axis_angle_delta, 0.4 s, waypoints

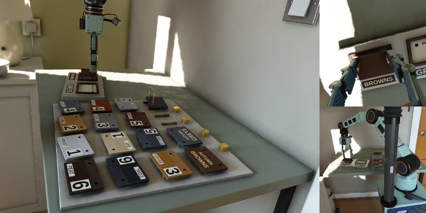R 500 384 68, -1 0 -100, -29 -96 0, 63. Base. Camera 195 -588 319, 50 78 -37, 86 -50 11

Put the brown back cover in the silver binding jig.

position: 0.0 0.5 -0.9; rotation: 0.33 -0.94 0.00 0.5; gripper: 5.8
